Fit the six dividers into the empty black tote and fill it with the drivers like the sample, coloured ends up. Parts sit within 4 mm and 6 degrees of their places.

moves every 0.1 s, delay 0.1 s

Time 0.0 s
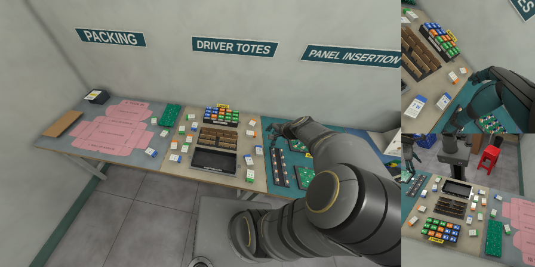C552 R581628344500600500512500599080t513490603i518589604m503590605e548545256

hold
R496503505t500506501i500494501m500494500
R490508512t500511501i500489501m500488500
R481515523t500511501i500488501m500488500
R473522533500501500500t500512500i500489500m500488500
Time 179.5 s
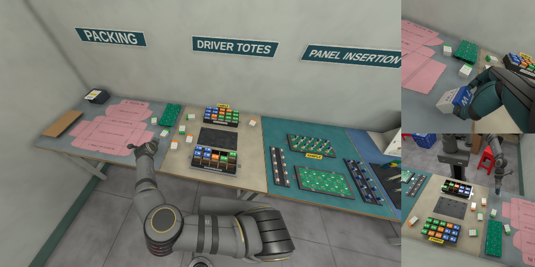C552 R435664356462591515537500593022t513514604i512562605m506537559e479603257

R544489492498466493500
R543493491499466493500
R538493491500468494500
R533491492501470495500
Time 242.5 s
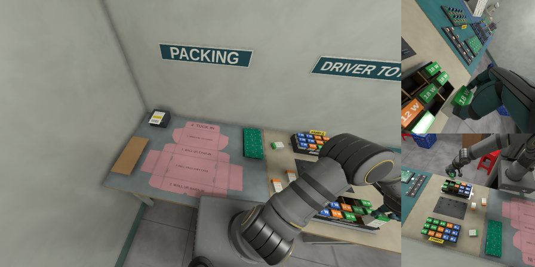C552 R673652269497599487598500480022t513514605i512562605m505537560e581565284

R499500501
R499500502
hold
hold
hold
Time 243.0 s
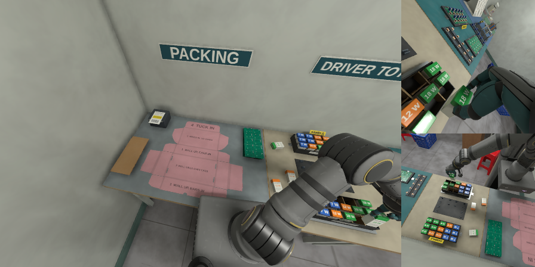C552 R673652269497599487598500480022t513514605i512562605m505537560e581565284

R500501499508500500500t499506499i501495499m500500499
R501503497516500501500t499510499i501491499m500500498
R501506494524499501500m500500497
R502509494526499500500
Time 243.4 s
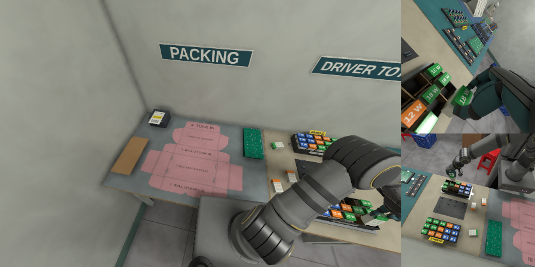C552 R673653269497600494598502480021t512515604i513561605m505537559e582564279

R502516496519499499500m500500497
R502524499t501509498
R500532502
R499534502501500500500m500500498
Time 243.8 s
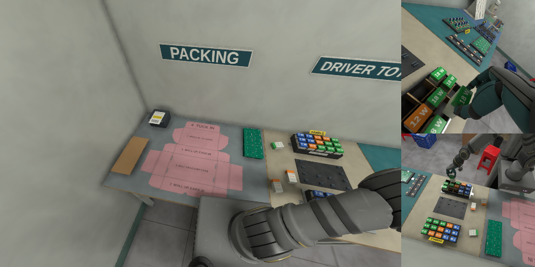C552 R674658268497598518598506482021t511515605i512561606m505537556e587562263

R499531501
R499526501t501507499i501493499
R499516501t500502500i500498500m500500501
Rt500499500i500501500
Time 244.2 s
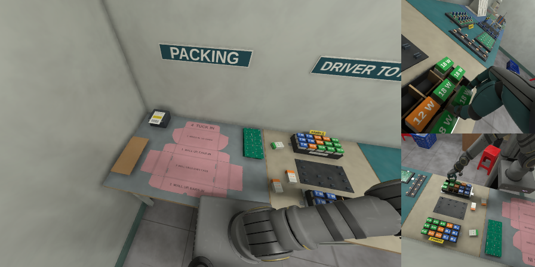C552 R673669269497598519598506482021t512516604i512562606m505537554e592568260

Rt500499500i500501500
Rt500498500i500502500
Rt500497500i500502500
Ri500502500
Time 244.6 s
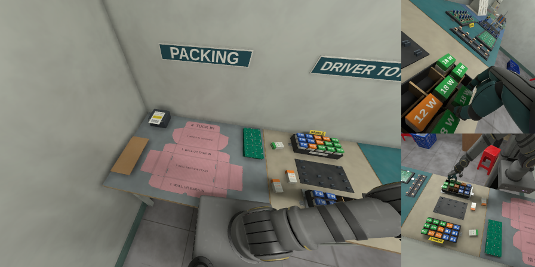C552 R673671268497598519598506482023t511514604i512564606m505537555e593568260

hold
hold
hold
R497490502497499500500
R493480506494498500500t500498500i500503500
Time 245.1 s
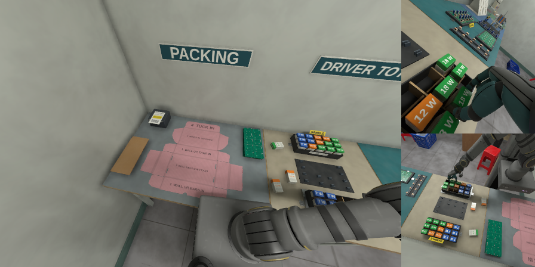C552 R673671268497598519598506482027t511512604i512565606m505537555e593568260

R481474515492497500500t501495500i501506499m500500504
R467477523491496500500t501497500i500505499m500500505
R455485530492497500500i500502500m500500505
R449492534493497500500m500500504
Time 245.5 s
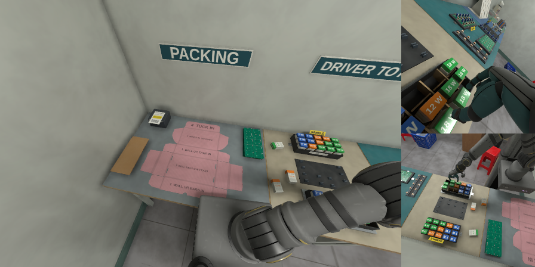C552 R668664272497599511599505485032t512508604i513570605m505536558e586563268

R446498535494498500500
R445500536494498500500
R445500537494498500500
R445500538494498500500
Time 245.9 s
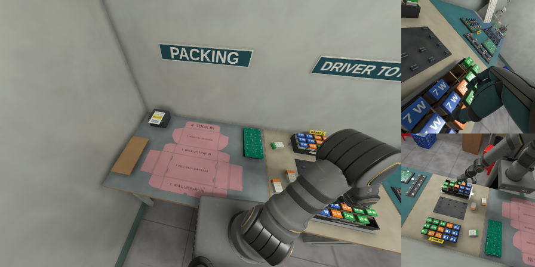C552 R649662283497600503599503487032t512508604i512570606m505536562e570558283

R445500537494497500500
R445499537494497500500
R445499537494497500500
R445500537494497500500
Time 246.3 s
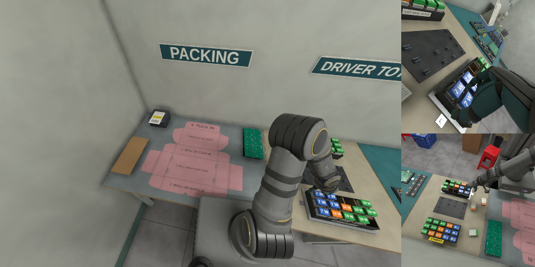C552 R630662296497600496599502490032t512508604i512570606m505536562e549560296

R446504537494497500500
R449509535493497500500
R456519530493497500500
R465528524493497500500
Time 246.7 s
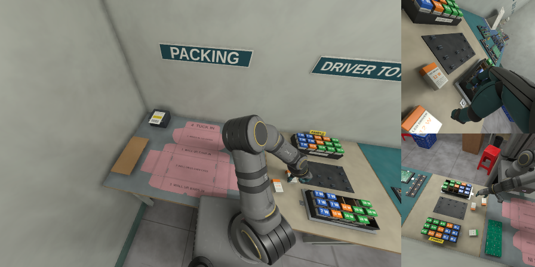C552 R612663308498599489600501493032t512508604i512570606m505536562e525568301

R478533516494497500500
R488533509495498500500
R496523504
hold
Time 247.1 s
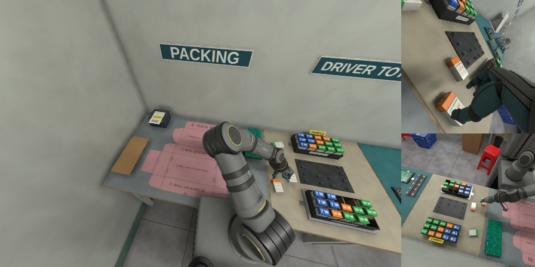C552 R602674314499598480600500496032t512508604i512570606m505536562e516579306

R500502500
hold
hold
hold
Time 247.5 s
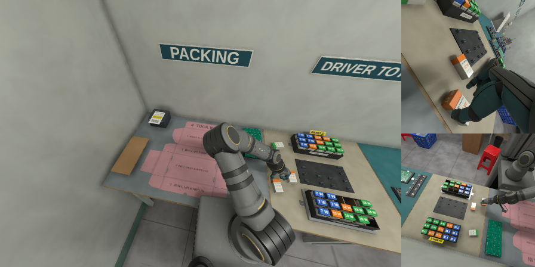C552 R601677315499598480600500496032t512508604i512570606m505536562e516581307

hold
R501500500
hold
R502500500
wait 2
R500500500
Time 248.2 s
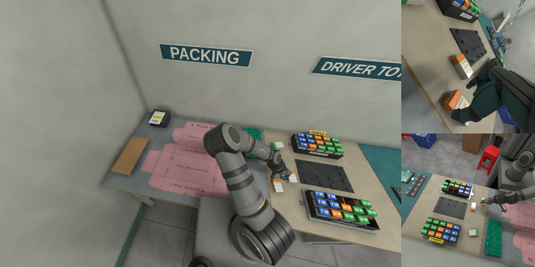C552 R602677315499598480600500496032t512508604i512570606m505536562e517581307

hold
R500504500
R500512500499500500500
R500519500t500505500i500496500
R500522500
